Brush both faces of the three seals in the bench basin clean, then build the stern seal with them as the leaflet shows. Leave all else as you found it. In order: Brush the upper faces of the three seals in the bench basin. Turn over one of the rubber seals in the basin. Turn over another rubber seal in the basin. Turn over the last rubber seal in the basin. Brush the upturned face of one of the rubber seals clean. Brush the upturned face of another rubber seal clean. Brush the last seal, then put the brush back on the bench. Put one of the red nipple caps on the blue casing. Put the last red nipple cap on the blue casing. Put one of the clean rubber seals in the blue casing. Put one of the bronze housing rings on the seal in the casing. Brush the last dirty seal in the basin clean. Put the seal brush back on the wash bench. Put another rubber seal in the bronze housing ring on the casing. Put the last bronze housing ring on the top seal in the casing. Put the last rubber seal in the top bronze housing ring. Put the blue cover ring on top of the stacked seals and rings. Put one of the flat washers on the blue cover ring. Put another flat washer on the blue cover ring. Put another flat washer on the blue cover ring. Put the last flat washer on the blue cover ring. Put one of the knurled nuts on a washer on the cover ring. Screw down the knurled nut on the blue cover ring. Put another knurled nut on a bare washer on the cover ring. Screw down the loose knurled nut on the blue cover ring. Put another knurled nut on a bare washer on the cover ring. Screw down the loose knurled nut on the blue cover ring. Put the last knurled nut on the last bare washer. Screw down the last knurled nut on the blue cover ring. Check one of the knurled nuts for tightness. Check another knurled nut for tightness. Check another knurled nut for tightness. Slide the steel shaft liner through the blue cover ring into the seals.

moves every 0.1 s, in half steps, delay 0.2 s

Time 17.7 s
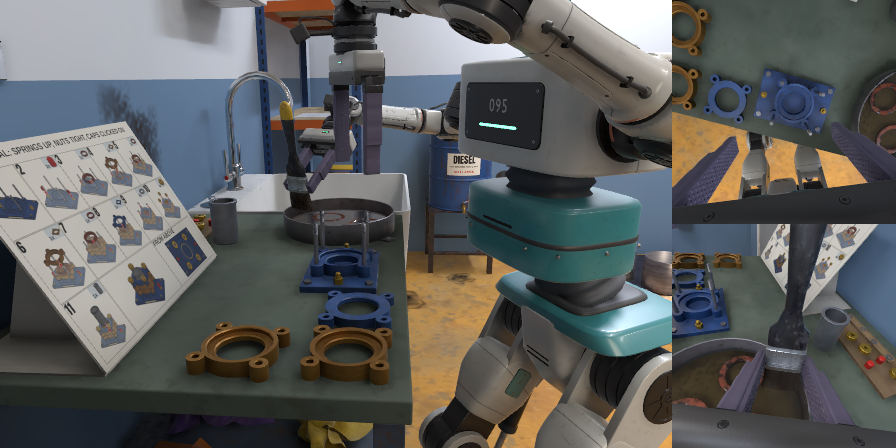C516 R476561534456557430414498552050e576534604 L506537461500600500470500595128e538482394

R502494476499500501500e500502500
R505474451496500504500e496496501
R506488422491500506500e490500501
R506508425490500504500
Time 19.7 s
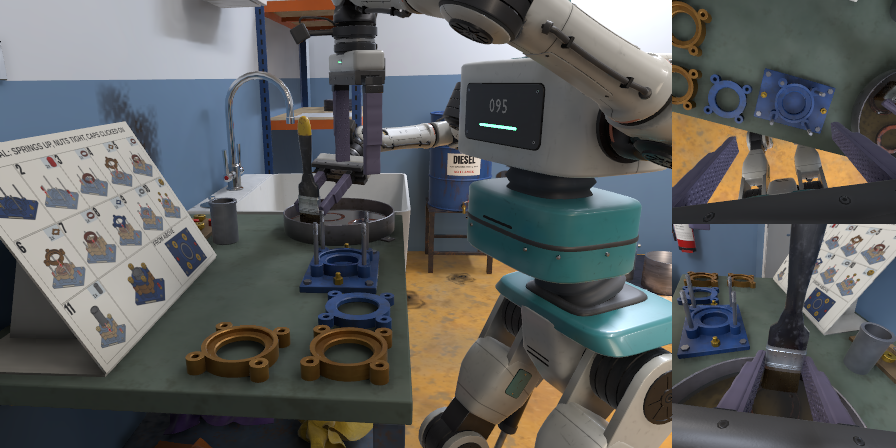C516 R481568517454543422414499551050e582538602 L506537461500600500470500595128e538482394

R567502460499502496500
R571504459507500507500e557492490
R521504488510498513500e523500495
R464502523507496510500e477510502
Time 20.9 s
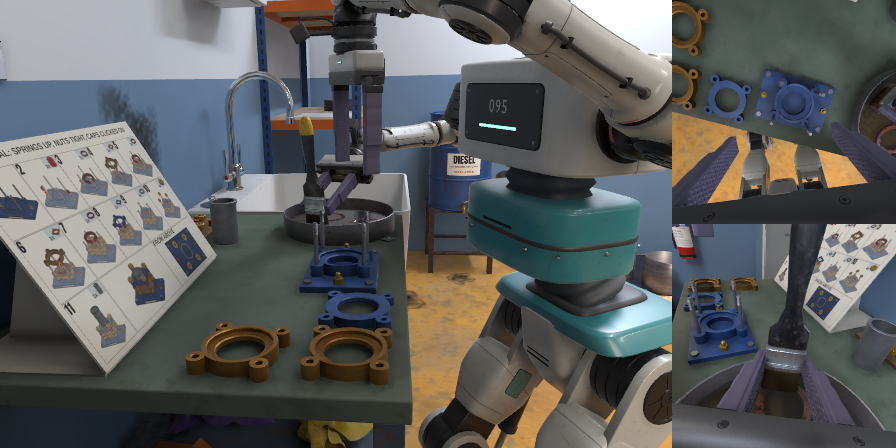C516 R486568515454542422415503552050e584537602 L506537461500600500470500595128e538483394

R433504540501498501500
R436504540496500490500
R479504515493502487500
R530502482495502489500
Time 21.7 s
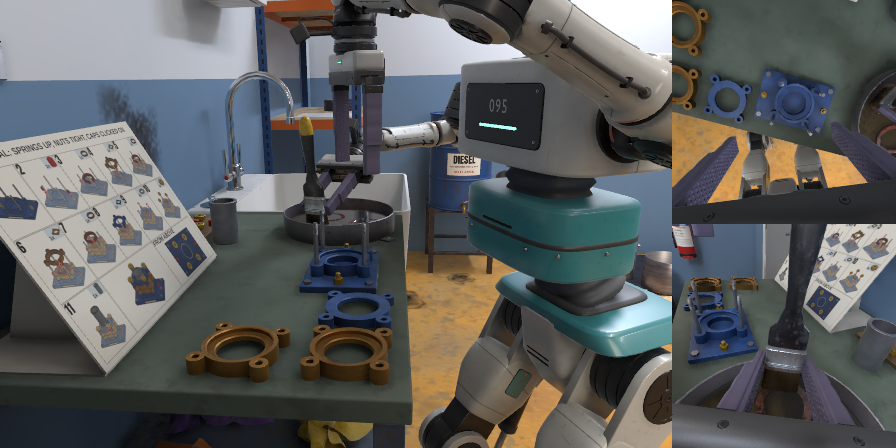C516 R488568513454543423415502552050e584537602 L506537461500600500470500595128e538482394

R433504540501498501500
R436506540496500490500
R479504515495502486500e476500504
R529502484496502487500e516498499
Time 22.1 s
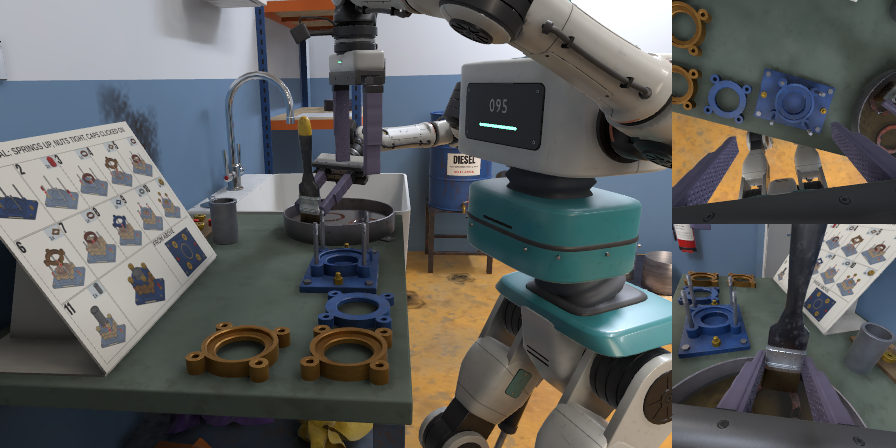C516 R481568517454542422414499551050e582538602 L506537461500600500470500595128e538482394

R566502462500502497500e545492492
R570504460507500507500e554490490
R521504488508498511500
R463502522507498510500
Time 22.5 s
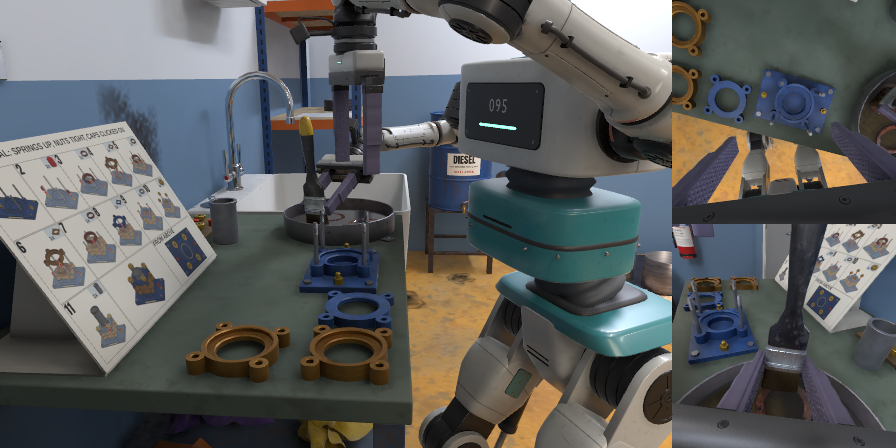C516 R488568513454543423415502552050e583537602 L506537461500600500470500595128e538482394

R431504541501498501500
R436504540497500491500
R479504515496502487500
R529502484495502489500e516496499
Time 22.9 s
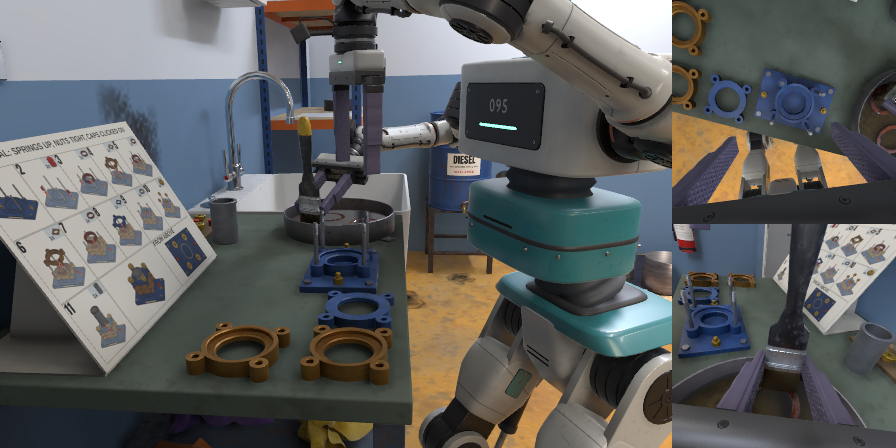C516 R481568517454543422414499551050e582538602 L506537461500600500470500595128e538482394

R566502462499502496500e550502491
R571504459506500506500e555494488
R523504489508498511500e523496495
R464502529507496510500e480508502
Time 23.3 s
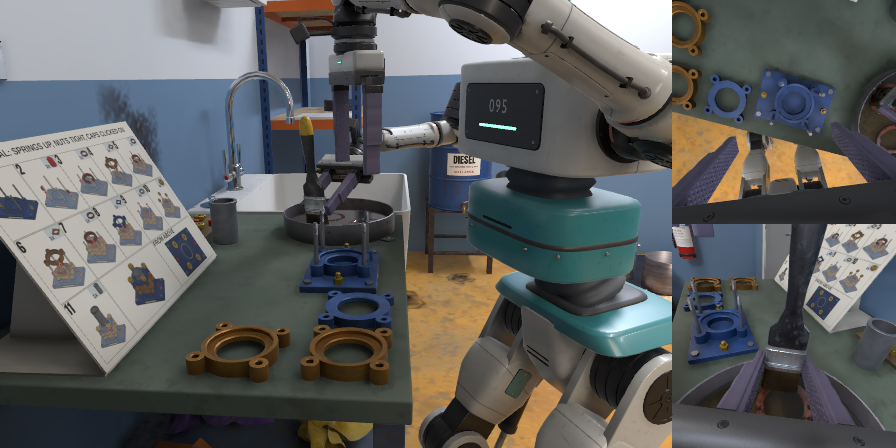C516 R488568513453543423415502552050e584537602 L506537461500600500470500595128e538482394

R425504555503498500500e448510509
R424504557497502491500e440502510
R481502521493502487500e482498504
R547502482493502487500e537498495
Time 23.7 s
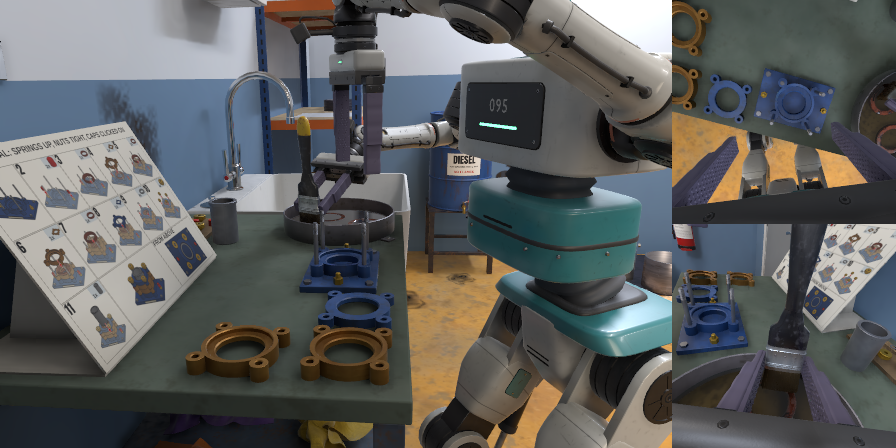C516 R480568519454543423414499551050e582538602 L506537461500600500470500595128e538482394

R588502459500500497500e572496486
R588504459508498506500e577492482
R523502492508498511500e528500492
R454502527507498510500e472508508
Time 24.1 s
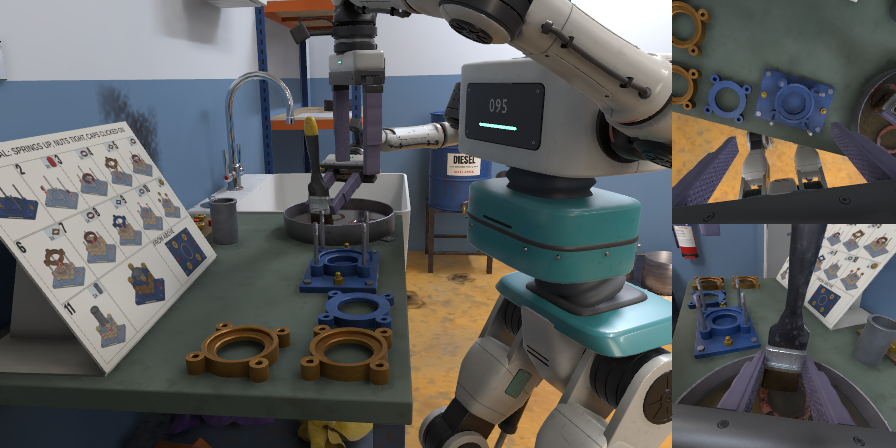C516 R490568516454543422415502552050e587538601 L506537461500600500470500595128e538482394

R414504552501500501500e432508516
R414504552497500491500e425500517
R477502514495502486500
R543502475495504489500
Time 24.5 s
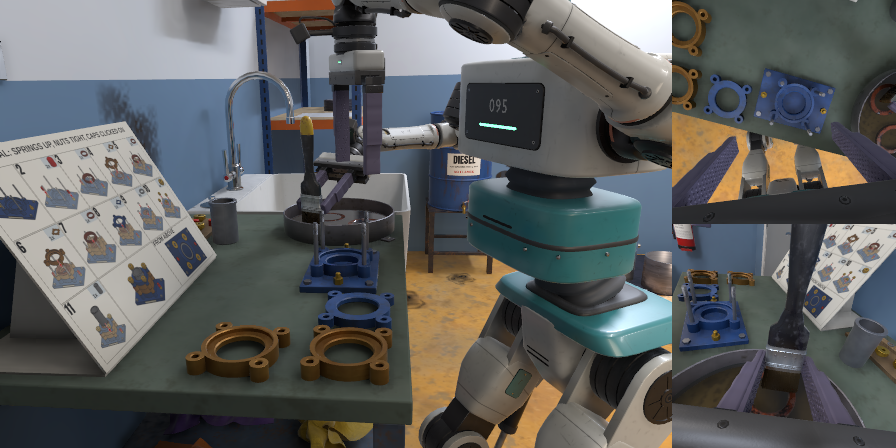C516 R481568521454542422414499551050e585539601 L506537461500600500470500595128e538482394

R586504451500502497500
R584506449506498506500e570494483
R520502486508498511500e523504492
R456502526507496510500e469510508
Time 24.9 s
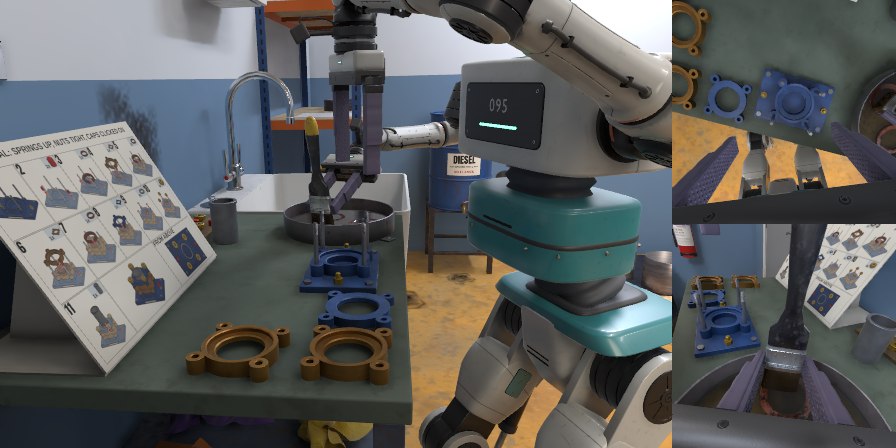C516 R491568516453543423415502553050e588538600 L506537461500600500470500595128e538482394

R414504552501498501500e430508517
R414504552497502491500e425500517
R477502514495502486500
R543502475493502487500
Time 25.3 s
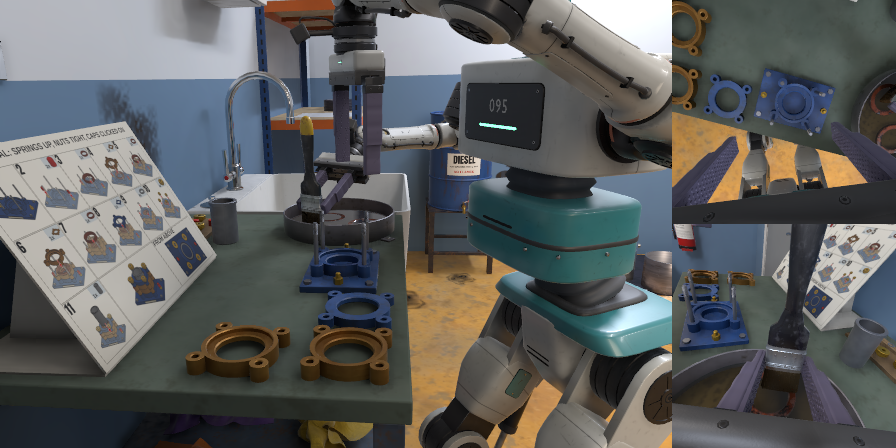C516 R481568521454542422414499551050e585539601 L506538461500600500470500595128e538482394

R586504451499502496500
R586506451506498506500e571494481
R521500485510498513500e526502492
R457502525508498511500e469510505
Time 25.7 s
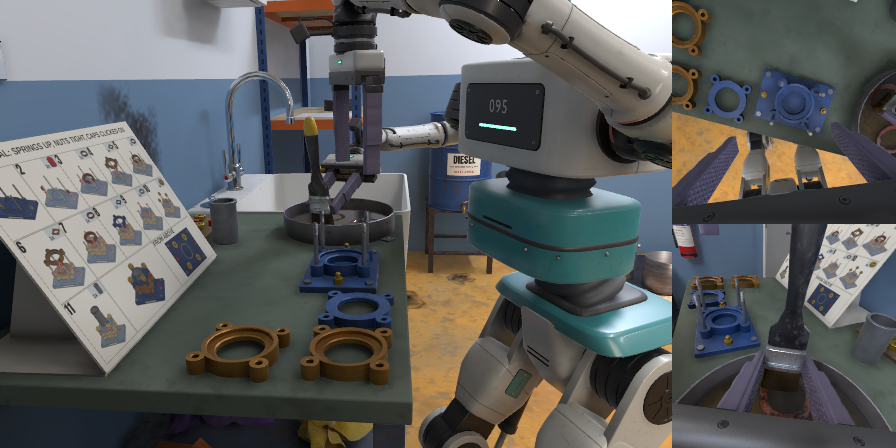C516 R491568516453543423415503553050e588538601 L506537461500600500470500595128e538483394

R420504547501498501500
R420504550496500493500
R450502532497502494500
hold
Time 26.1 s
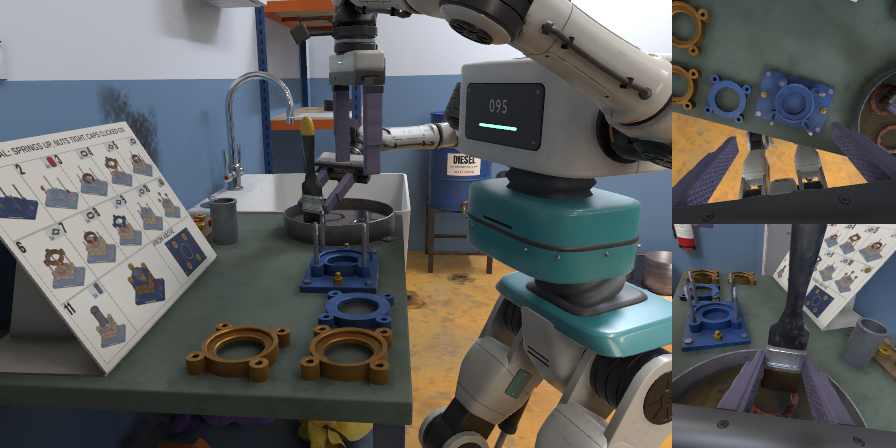C516 R482568521454543422414499550050e585539601 L506537461500600500470500595128e538483394

hold
hold
R514500526500500500500
R532498542499500499500
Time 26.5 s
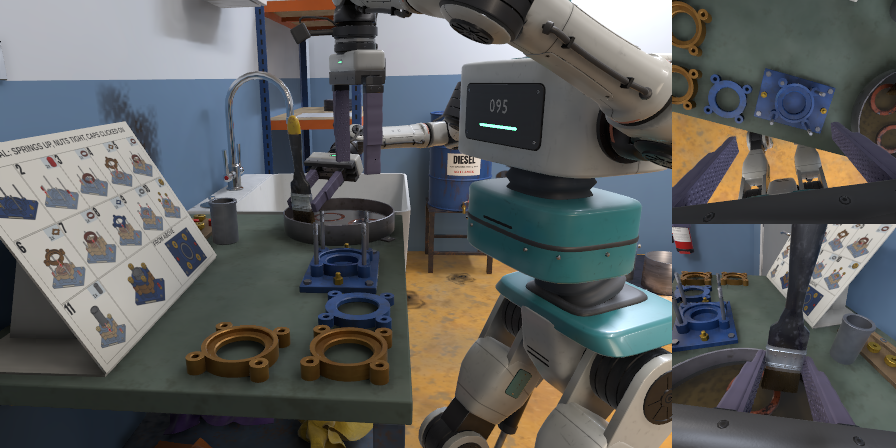C516 R478568523454543422414501551050e580539602 L506537461500600500470500595128e538482394

R548500515496500493500e551514484
R561502477493500490500
R577502453499500499500
R579504452507498507500e574468482
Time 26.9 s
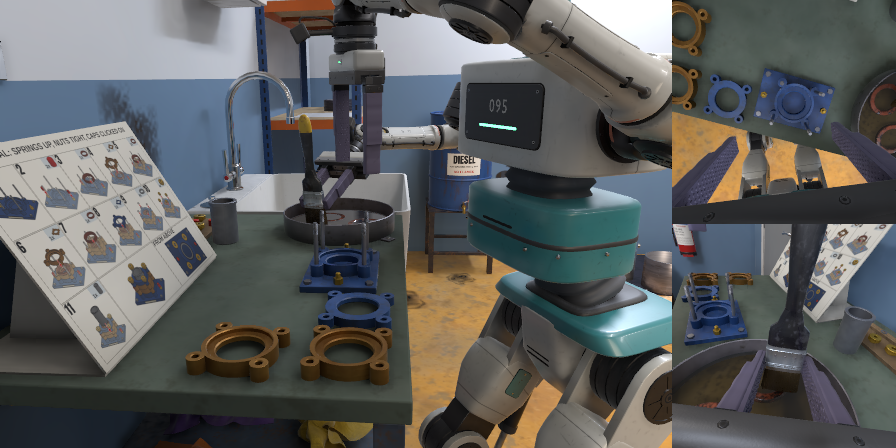C516 R486568527455543422415504552050e588541600 L506537461500600500470500595128e538482394

R521502488508498511500e521454505
R454502527507498510500e459474523
R413502551501498501500
R414504552496500493500
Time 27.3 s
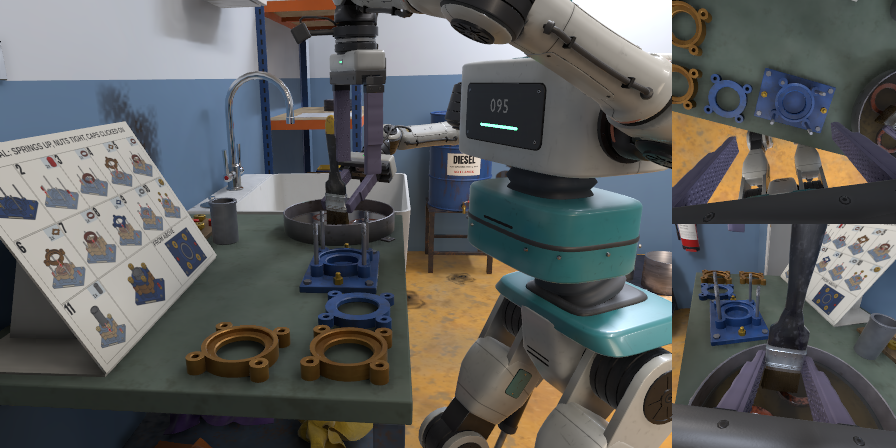C516 R495568521452543423414497551050e600536597 L506537461500600500470500595128e538483394

R474502514493502487500
R543502475495504489500
R586502451500502497500e575494477
R584504449506498506500
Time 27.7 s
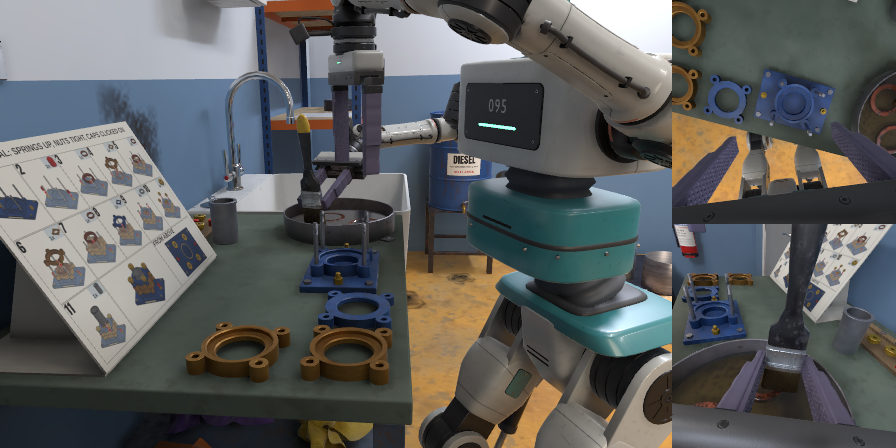C516 R485568527455542421414504551050e586535602 L506538461500600500470500595128e538482394

R520502486507498513500
R454502527507498513500
R414502552501498501500
R413504551496500490500
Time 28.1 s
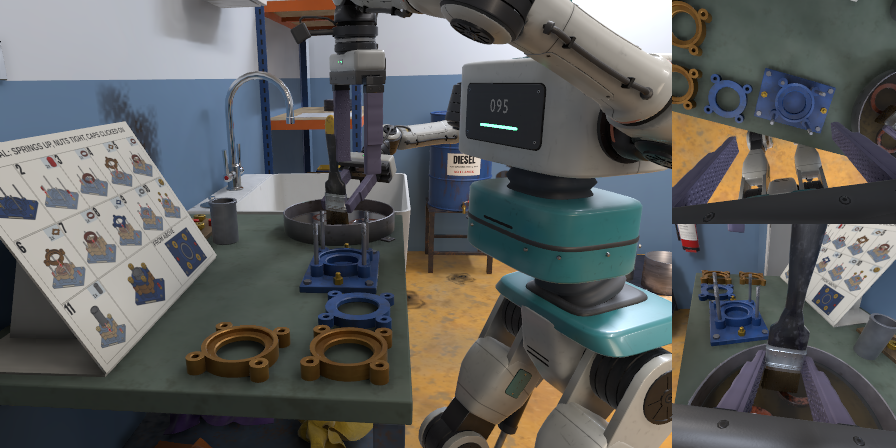C516 R495568522452542423414497552050e599534597 L506537461500600500470500595128e538482394

R474502514493502487500
R543502475495504489500e536498491
R584502449500502497500e575496477
R584504449506498506500e580494473
